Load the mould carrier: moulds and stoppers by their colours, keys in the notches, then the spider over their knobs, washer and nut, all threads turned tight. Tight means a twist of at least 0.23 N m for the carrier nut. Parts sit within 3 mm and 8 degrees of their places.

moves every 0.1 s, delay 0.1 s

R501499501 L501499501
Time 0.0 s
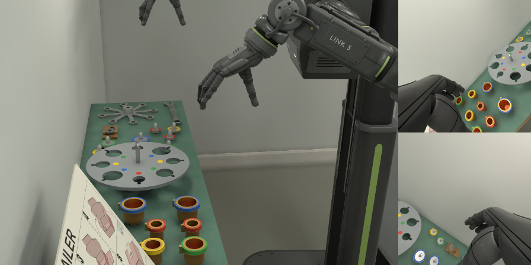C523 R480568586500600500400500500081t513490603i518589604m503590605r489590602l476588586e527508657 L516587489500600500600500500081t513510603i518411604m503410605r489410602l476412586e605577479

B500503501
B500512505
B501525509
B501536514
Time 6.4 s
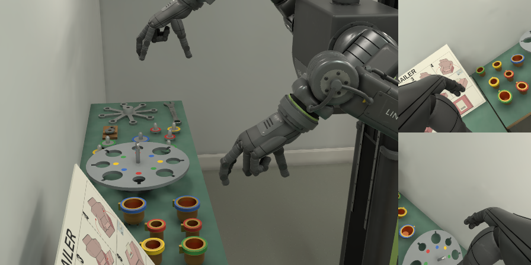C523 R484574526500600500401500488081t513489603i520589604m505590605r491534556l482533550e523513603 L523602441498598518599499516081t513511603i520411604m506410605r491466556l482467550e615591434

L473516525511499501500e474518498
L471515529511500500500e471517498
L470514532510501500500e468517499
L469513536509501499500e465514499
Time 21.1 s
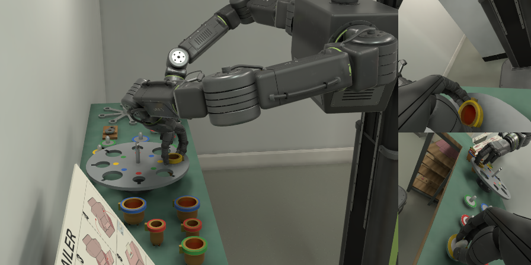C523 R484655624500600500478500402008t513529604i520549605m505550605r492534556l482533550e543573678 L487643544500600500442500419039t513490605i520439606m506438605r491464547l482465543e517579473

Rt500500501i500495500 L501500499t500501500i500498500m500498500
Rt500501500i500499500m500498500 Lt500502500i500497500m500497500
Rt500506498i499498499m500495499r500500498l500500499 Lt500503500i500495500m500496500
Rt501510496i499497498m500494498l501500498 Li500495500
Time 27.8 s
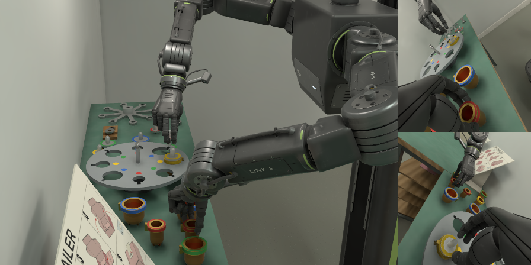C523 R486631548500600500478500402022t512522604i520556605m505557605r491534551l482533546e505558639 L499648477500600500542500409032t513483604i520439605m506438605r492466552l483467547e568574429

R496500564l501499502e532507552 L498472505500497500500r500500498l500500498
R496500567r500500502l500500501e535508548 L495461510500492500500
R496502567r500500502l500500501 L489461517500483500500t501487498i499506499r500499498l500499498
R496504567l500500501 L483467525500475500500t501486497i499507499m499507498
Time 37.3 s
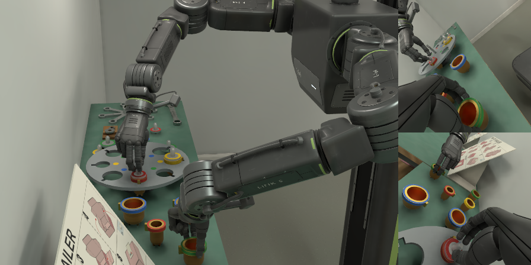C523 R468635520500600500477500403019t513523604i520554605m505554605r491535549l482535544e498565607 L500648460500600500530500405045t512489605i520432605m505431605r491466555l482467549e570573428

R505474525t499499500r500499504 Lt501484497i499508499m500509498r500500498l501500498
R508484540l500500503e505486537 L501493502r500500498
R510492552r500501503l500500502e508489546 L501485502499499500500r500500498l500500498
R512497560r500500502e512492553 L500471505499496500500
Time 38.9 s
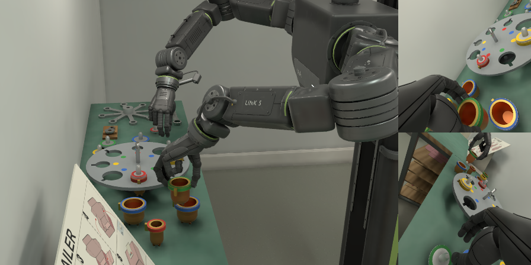C523 R481644588500600499477499403024t512521604i520558605m505557605r491534555l482533550e523568665 L492632491502600499596498474044t513488604i520433605m505432605r492466548l482465543e562567430

L489499541501461502500e432495540
R501500501 L490499542500461501500e429484552
L490499542500461501500r499499500e430465568
L491499542500461500500e438449581
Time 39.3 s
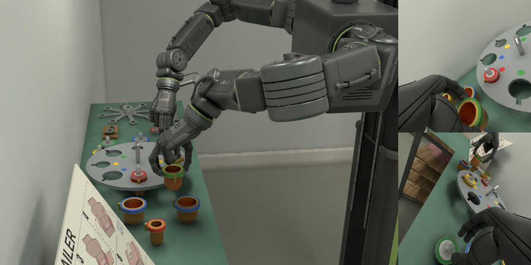C523 R481647591500600500478500402024t512521604i520558605m505557605r491534555l482533550e525569667 L488632508501600500596499528044t513488604i520433605m505432605r492465547l482465543e539565444

L490498540499461501500e450446590
L491497537499463501500e464457589
L492497534499467501500e477471578
L494499526500475501500e487484557
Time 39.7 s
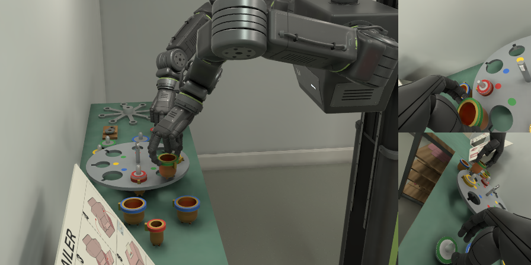C523 R481647592500600500478500402024t512521604i520558605m505557605r491534555l482533550e525569667 L484632520500600500576500565043t513488604i520433605m505432605r491464547l482465543e520548473

L497500517500483500500e493492537
L499500508501491500500e496498519
hold
L501499500
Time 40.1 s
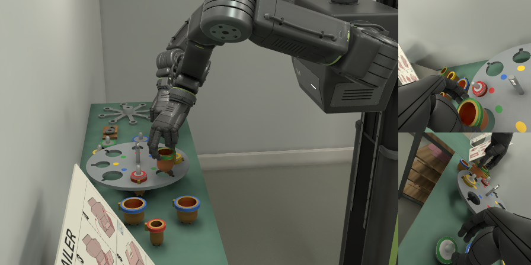C523 R481647592500600500478500402024t512521604i520558605m505557605r491534555l482533550e525569667 L482632528500600500557500582043t513488604i520433605m505432605r491464547l482465543e516544490

hold
hold
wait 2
R502499498 L502499498
R502499497
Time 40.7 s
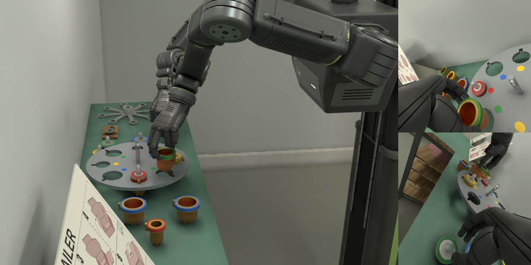C523 R481647592500600500478500402024t512521604i520558605m505557605r491534555l482533550e525569667 L482632528500600500557500582043t513488604i520433605m505432605r491464547l482465543e516544490

L501499498
hold
hold
hold
R502506499 L500501500e500499505
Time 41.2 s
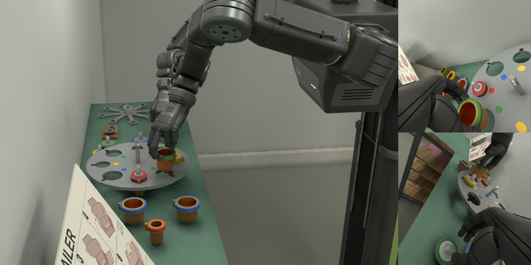C523 R481647591500600500478500402024t512521604i520558605m505557605r491534555l482533550e525569666 L482632528500600500557500582043t513488604i520433605m505432605r491464547l482465543e516544490

R502513499t500502500i500498500m500498500 L500504500t500487498i500506500m500507499e500497509
R502518499i500499500m500499500 L500510500e499498514
R501518500t501507499i500498500m500497499r500500498l501500498 L500515500t500488499e497501516
R502515500500501500500t500503500i500497500m500496500r500500501l501500500 L500519499t500489499i499505500m500507499e496506514
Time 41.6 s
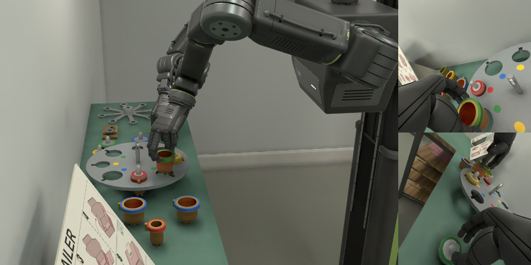C523 R481651591500600500478500402021t513522604i520557605m505556605r491534555l482533550e524571666 L482634528500600500557500582044t513488604i520433605m505431605r491464547l482465543e516543492

R501511499t500503500i500496500r500500501 L501520499
R501506499t500502501i500496501m500496501l500500501 L502518499m500506499
Ri500496500m500496500 L501514499t500492499i500503499m500505499
Rt500503500i500495500m500495500 L501508499t500497500i500501500m500502500
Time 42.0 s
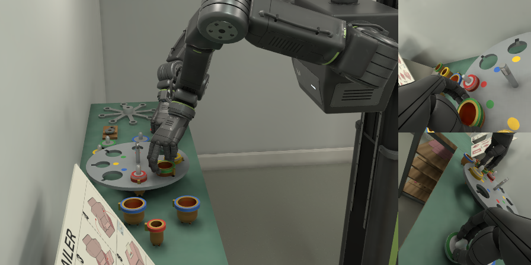C523 R481655591500600500477500403014t513526604i520553605m505552605r491534556l482533550e523573665 L482641528500600500557500582044t513488604i520433606m505432605r491464547l482465543e514546496

Rt500505500i500494500m500495500 Lt500501500i500499500m500499500
Ri500495500m500499500 Lt500501500m500498500
R501501499500499500500t500505500i500500499m500501500 Lt500502500i500498500m500498500
Rt500504499i499497499m500497499r500500499 Lt500502500i500497500m500497500
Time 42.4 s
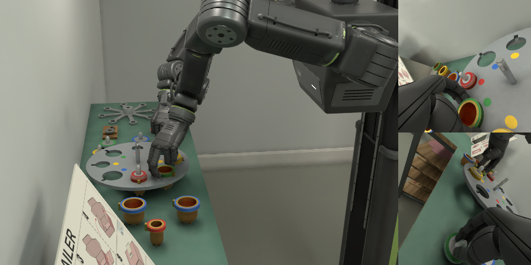C523 R481655591500600500477500403007t513529605i520548606m505548606r491534556l482533550e523573665 L482643528500600500557500582047t513490605i520432606m505431605r491464547l482465543e514547496

R502501499500500500500t500508497i499495498m500494498r500500498l500500498 Lt500503500i500497500m500497500
Rt501509496i499494498m500493497r500500497l501500498 Li500497500m500497500
R501500499500500500500t501510496i499493498m499493497 L501499499t500505500i500496500m500495500
R501495500r500500498l501501498 L501494499i500496500r500501504l500501503
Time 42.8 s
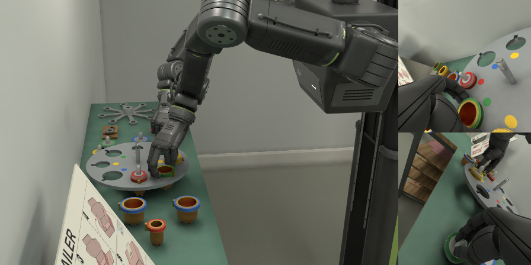C523 R482655591500600500478500403005t513530604i520547605m506548605r492534554l482533549e523573665 L482643528500600500557500582052t513492605i520429606m505428605r491464547l482465543e514547496

R502488499i499495499r500500498l501500498 L501486499i499496500m500495501r500501503
R502475495m500495498r500500498l500500498 L500476498i500499500m500499500r501502504l501502503
R502464489e500483500 L500470495m500501500r501502503l501501504e505490494
R501456478i498495498r500500498l500500498e494478494 L496474485500499500500e508483487
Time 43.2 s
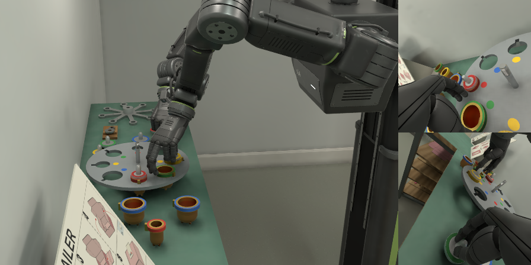C523 R482652591500600500478500402004t513530604i521546606m505547605r492534551l483533546e524572665 L482639528500600500557500582060t513496605i520424606m505423606r491466551l482467546e515545495

R501454467 L492484473500499500500r500500502e508487481
R501457457 L485492458500498500500m500501500l500500501e508494473
R502462451r500501498l500501499 L481497447500497500500r500500501l500500501e509499466
R502470446 L478499440500497500500r500500501e511501463
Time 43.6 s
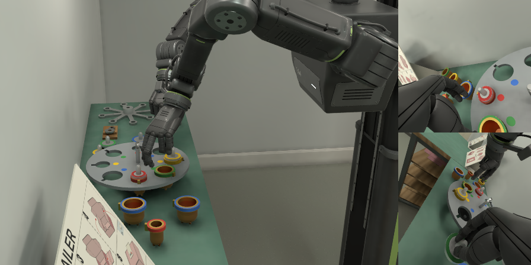C523 R482638583500600500478500402004t513530604i520546606m505547605r492534550l482533545e520563662 L480632522500600500556500583060t513497605i520425606m505424605r492467554l482467549e518540488

R503477443 L478499438500497501500e512502463
R503487440 L478499438500497501500r500499501
R503495439t500510497r500501499l500501499 L477499438500497501500e512514461
R502502439 L477500437499497500500e513522459
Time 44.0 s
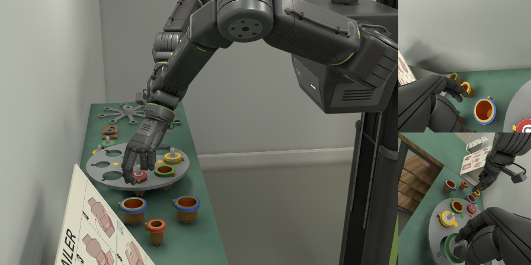C523 R482627561500600500478500402004t513530604i520546606m505547605r492535548l482534544e510556648 L470632498500600500553500585059t513497605i520425606m505425605r492467555l482467550e522540474

R502506440 L477500437499497500500e513526461
R502515444 L478500437e513529464
R502521450 L478502439500497501500e512531469
R502522463 L479509442500497501500e508533477
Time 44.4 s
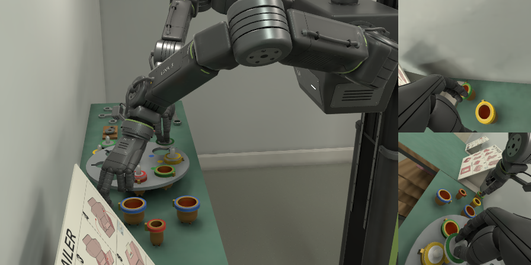C523 R482629539500600501478501402004t513530604i520546605m505547605r492536547l482535543e502555628 L461632476501600500550500586059t513497605i520425606m505425605r492466555l482467550e527548460

R501517476 L481517448500497501500e504536484
R501510489 L486519461499498501500e500531492
L491517474
R501501501 L496510488
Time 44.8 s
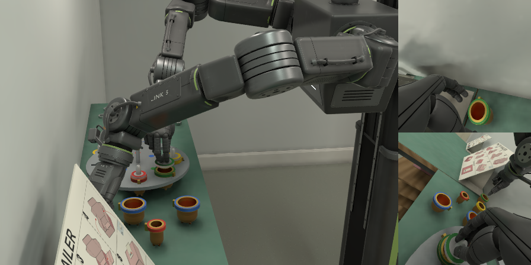C523 R482636528500600500478500402004t513530604i520546605m505547605r492536547l482535543e499559617 L454637456501600500547499588059t513497605i520425606m505425605r492466555l482467550e530559453

hold
hold
L501499501
hold
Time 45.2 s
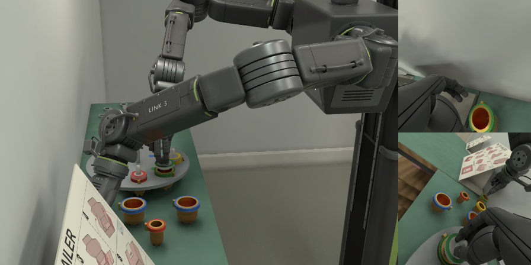C523 R482636528500600500478500402004t513530604i520546605m505547605r492536547l482535543e499560617 L453640453500600500547500588059t513497605i520425606m505425605r492466555l482467550e530562453

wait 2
R501500502 L501498502
L500498503
R501500502
R501499502
hold
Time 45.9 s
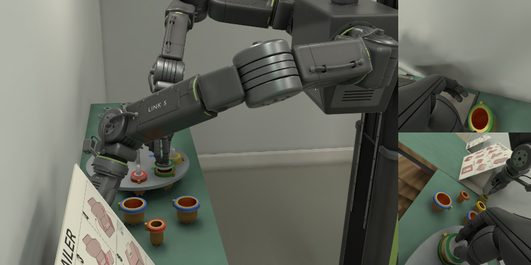C523 R482637528500600500478500402004t513530604i520546605m505547605r492536547l482535543e499560617 L452640453500600500547500588059t513497605i520425606m505425605r492466555l482467550e530562453

hold
hold
R502502500t501512496i499494498m500494497 L501506502e498509501
R502504499t501515495i498493497m500492496 L502513502e498516500
R501507499 L502518502
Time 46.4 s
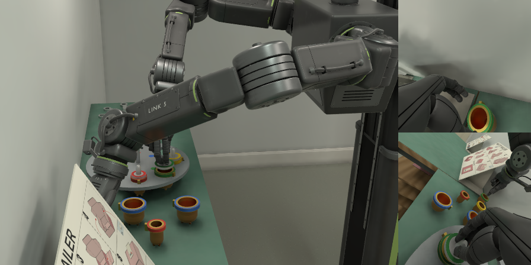C523 R482637528500600500478500402004t513530604i520546605m505547605r492536547l482535543e499560617 L452641454500600500547500588059t513497605i520425606m505425605r492466555l482467550e529563453

R501507500 L501518501t500498500i500502500m500503500
R501508500 L501515501t500496500i500504500m500504500
R502509501t501512496i499495498m499494497 L501511501500500500500t500495500m500505500
Rt500504499i500498499m500498499 Lt500496500i500504500m500505500
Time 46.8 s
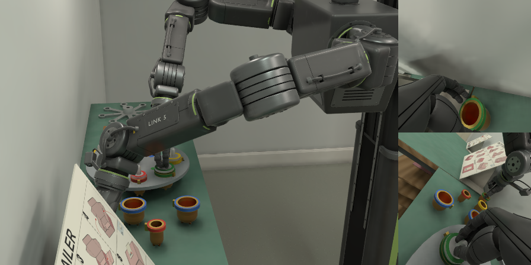C523 R482639528500600500478500402004t513530604i519546605m505547605r492536547l482535543e499561616 L453647454500600500547500588054t513494605i520428606m505428605r492466555l482467550e529568453

R501505501t500499500i500501500m500501500 Lt500496500i500504500m500505500
R501503501t500498500i500501500m500502500 Lt500496500i500504500m500501500
R501500501t500499500m500501500 L500500501t500496500i500505500m500499500
R501496501t500498500i500501500m500501500 Lt500501500i500505500
